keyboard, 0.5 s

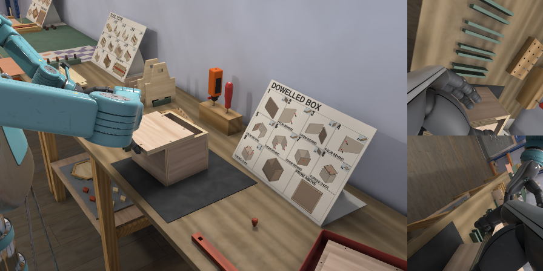R -227 602 1051, 25 94 23, -71 1 71, 96, tips 16 -12 123, 21 103 125, 4 106 125. L -298 545 1249, 99 -4 16, -3 -100 -9, 45, tips 15 -16 124, 21 -77 125, 4 -77 125. Base. Camera 739, 1 48 88, 100 -1 0

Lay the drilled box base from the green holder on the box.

R> d33 w29 L> x1
